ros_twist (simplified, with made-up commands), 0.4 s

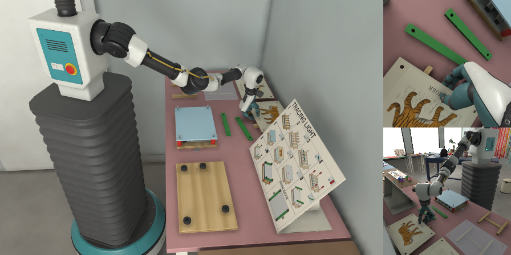R 368 -676 22, 27 -54 -80, -36 71 -60, 10, tips 15 34 124, 24 59 126, 6 58 126, -10 40 66, -21 39 60. Base. Camera -878 -749 906, 74 24 -62, 32 -95 1

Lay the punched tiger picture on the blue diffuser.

twist: {linear: {x: 0.000, y: 0.000, z: 0.000}, angular: {x: 0.00, y: 0.00, z: 0.00}}
gripper: {position: 0.000}
thumb: {thumb_x: 0.002, thumb_y: 0.013, thumb_z: -0.004}
index: {index_x: -0.002, index_y: -0.007, index_z: -0.001}
middle: {middle_x: 0.000, middle_y: -0.005, middle_z: -0.003}
ring: {ring_x: 0.000, ring_y: 0.000, ring_z: 0.000}
little: {little_x: 0.000, little_y: 0.000, little_z: 0.000}
cmd_vel: {linear: {x: 0.000, y: 0.000}, angular: {z: 0.000}}
